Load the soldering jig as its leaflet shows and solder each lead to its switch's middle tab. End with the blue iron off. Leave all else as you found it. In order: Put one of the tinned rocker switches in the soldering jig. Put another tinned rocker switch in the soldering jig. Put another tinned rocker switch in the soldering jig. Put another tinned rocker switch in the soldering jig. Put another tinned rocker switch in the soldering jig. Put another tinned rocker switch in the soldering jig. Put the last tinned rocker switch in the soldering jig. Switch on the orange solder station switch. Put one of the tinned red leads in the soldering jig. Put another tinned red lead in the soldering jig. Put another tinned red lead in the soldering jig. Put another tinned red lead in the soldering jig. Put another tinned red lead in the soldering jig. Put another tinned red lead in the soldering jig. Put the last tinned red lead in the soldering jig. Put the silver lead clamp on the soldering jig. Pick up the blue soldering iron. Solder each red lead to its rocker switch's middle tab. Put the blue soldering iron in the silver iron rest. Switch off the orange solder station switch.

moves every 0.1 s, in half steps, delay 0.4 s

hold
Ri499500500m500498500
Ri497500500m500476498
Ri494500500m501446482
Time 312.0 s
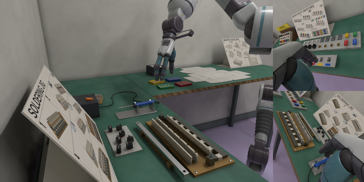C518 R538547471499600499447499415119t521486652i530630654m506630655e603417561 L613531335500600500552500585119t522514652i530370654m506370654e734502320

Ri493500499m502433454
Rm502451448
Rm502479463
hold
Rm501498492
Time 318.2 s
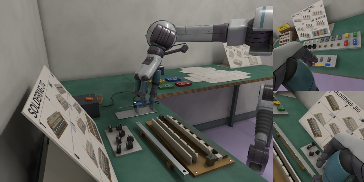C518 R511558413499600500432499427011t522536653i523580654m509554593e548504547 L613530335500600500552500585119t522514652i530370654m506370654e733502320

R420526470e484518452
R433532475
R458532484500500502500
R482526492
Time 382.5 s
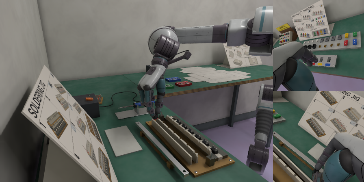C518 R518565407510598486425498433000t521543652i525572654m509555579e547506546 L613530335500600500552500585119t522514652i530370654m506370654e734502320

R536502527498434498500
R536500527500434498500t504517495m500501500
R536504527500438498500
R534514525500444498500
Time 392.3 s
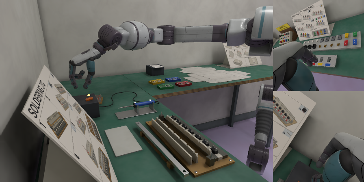C518 R439550448484598494407483466007t521539653i524578655m509554593e548504548 L613531335500600500552500585119t522514652i530370654m506370654e734502320

R518528596498528498500t500500501i500499500m499500500
R518528592500526498500t500501500i500498500
R516526586500524498500t500507498i501493498m500500498
R515536568500520498500t500502500i500499500m501500500
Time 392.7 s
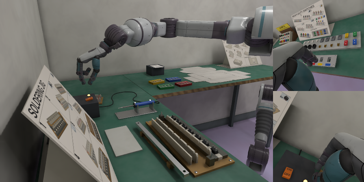C518 R443551465482598495403482482000t521544653i524572655m509554593e555492559 L613530335500600500552500585119t522514652i530370654m506370654e734502320

R510546549500514500500t500499501i500502501
R506558527500508500500
R501562512
R499554504502502500500
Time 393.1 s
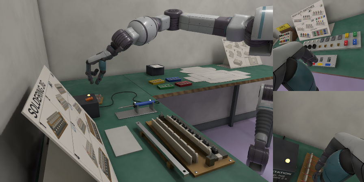C518 R447557485482598497402482501000t522546653i525569654m508554592e562481566 L613531335500600500552500585119t522514652i530370654m506370654e734502320

R500540502
R500520500
hold
hold
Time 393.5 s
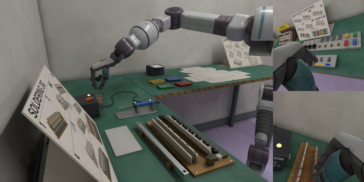C518 R448568492482598497402482508000t521545654i525571655m509554593e563480567 L613530335500600500552500585119t522514652i530370654m506370654e734502320

hold
R502514500
R502528500
R500532500
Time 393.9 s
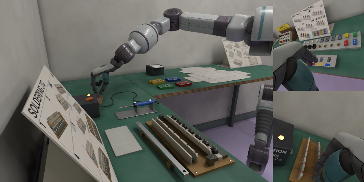C518 R448573492482598498402482509000t522545654i525571655m509554593e562482566 L613530335500600500552500585119t522514652i530370654m506370654e734502320

R500528500
R500516500
R500504500
hold
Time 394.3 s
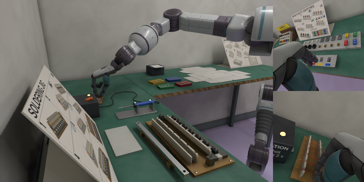C518 R449577492482598499402482509000t522545654i525571655m509554593e561483565 L613531335500600500552500585119t522514652i530370654m506370654e734502320

hold
Rt500503500i500497500
Rt500506500i501494500
Rt500506500
Rt500504499i501496499m500500499
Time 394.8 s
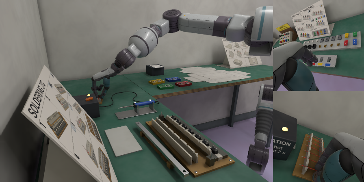C518 R449580492482598498402482509000t522545654i525571655m509554593e560484565 L613530335500600500552500585119t522514652i530370654m506370654e734502320

Ri500496498m500500498
Rm500500497
R500498500i500497499m500500497
R500484500
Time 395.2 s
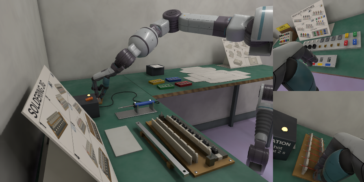C518 R448580492482598498402482509000t521549654i525567656m509554593e560484565 L613531335500600500552500585119t522514652i530370654m506370654e734502320

R502466500e508496510
R505448495500496498500
R514444487502490498500
R534456468507478496500
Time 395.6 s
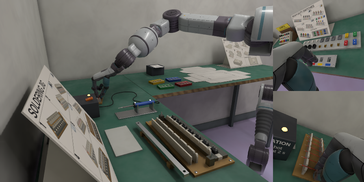C518 R448579492482598498402482509000t521549653i525567655m509554589e560484565 L613531335500600500552500585119t522514652i530370654m506370654e734502320

R554476448513464493500
R569490430514456491500
R574498427514452491500
R576500425514448489500
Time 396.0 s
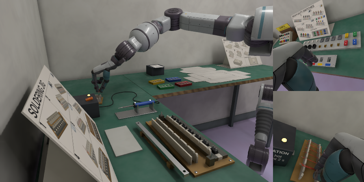C518 R451569490483599499402483503000t521549653i525567655m509554589e563481567 L613530335500600500552500585119t522514652i530370654m506370654e734502320

R576500425516448488500
R576500425516448488500e490510490
R576502425514450489500e488518490
R577502422514450489500e483526485
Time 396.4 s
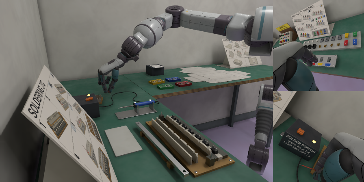C518 R465567476488599505405490470000t521549653i525567655m509554589e564477568 L613531335500600500552500585119t522514652i530370654m506370654e734502320

R578502424516450488500
R578502424516448488500
R578502424514448489500
R577502422514450489500
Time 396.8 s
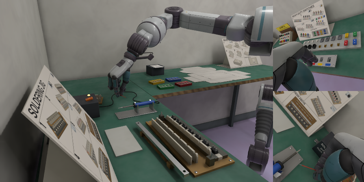C518 R484567458492599514426504433000t521549653i525567655m509554589e561480565 L613530335500600500552500585119t522514652i530370654m506370654e733502320

R577502422516450488500
R579502422516450488500
R578502424516450488500
R576500426516450488500
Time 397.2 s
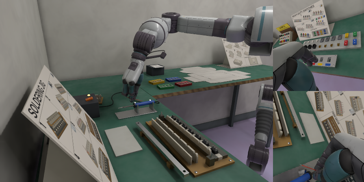C518 R498567444492597522452515414000t521549653i525567655m509554589e557486560 L613531335500600500552500585119t522514652i530370654m506370654e734502320

R571502430516454490500
R559508442513462493500e477574423
R544516456509472494500e485550440
R524524477505486495500e493528467
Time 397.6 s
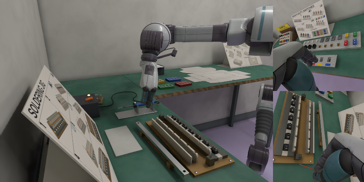C518 R514567429490595530488528405000t521549653i525567655m509554589e549504549 L613531335500600500552500585119t522514652i530370654m506370654e733502320

R510530492503496497500
R502522500
hold
hold
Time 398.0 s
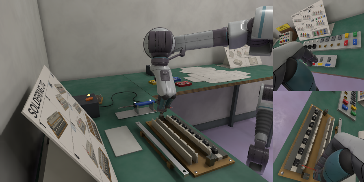C518 R525569418486593534514536408000t521549653i525567655m509554589e544520534 L613531335500600500552500585119t522514652i530370654m506370654e733502320

hold
R500508500500498500500
R502514500500496500500
R500518500500496498500
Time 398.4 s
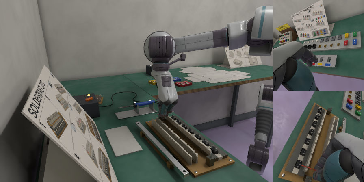C518 R526573417486593535514537408000t521549653i525567655m509554589e544522532 L613530335500600500552500585119t522514652i530370654m506370654e734502320

R500516500500496500500
R500512500
R500510500
R498510500
R496512499500502498500
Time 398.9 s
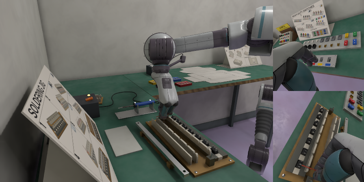C518 R526575417486593535516537408000t521549653i525567655m509554589e544522532 L613531335500600500552500585119t522514652i530370654m506370654e734502320

hold
hold
hold
R498512500t500502500i500499500
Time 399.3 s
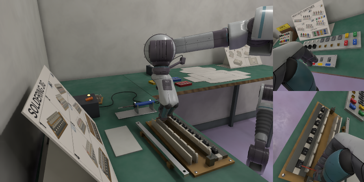C518 R526576417485593535517537409000t521548654i525567655m509554589e544523532 L614530335500600500552500585119t522514652i530370654m506370654e734502320

R500512498498500500500t499500500i500501500
Rt500499500
R500510498
Rt501500500i500502500
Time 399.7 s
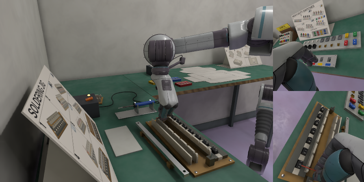C518 R526576417486593535516537409000t521547654i525566655m509554589e544523531 L614530335500600500552500585119t522514652i530370654m506370654e734502320

R498508500t501500500
R498498500t500498499i499503500
R498486500t500498499
R500464500500500500500t500499499i500502500m500500501
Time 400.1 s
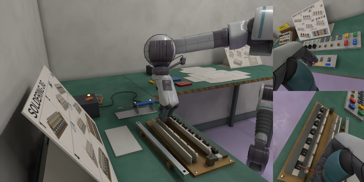C518 R526576416486593535516537408000t521545654i525567655m509554589e544524531 L614530335500600500552500585119t522514652i530370654m506370654e734502320

R502450500t500501500m500500502
R502456500t500502500i500501500m500500503
R502472500
R500486500m500500502
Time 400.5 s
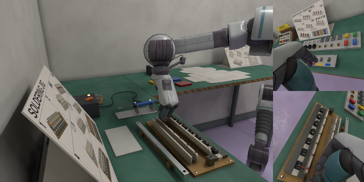C518 R526575416486593535516537408000t521543654i524570655m509554589e544523531 L613531335500600500552500585119t522514652i530370654m506370654e734502320

hold
hold
hold
Re498490498
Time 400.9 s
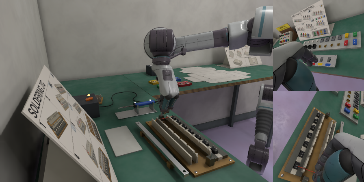C518 R526567416486593535516537408000t521545653i524571655m509554592e543522530 L613530335500600500552500585119t522514652i530370654m506370654e734502320

Re498484500
Re496478501
R500498500500500500500e497472505
R500500500e497470503
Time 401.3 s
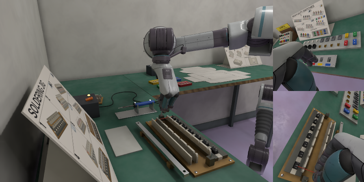C518 R526566416486593535516537408000t521545653i524571655m509554593e543522530 L613530335500600500552500585119t522514652i530370654m506370654e734502320

Re498478500
Re498480502
Re498480502
Re499478504
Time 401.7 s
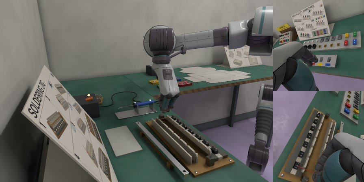C518 R526566416486593535516537409000t521545653i524571655m509554593e543518530 L613531335500600500552500585119t522514652i530370654m506370654e734502320

hold
Re498482502
hold
Re500486498
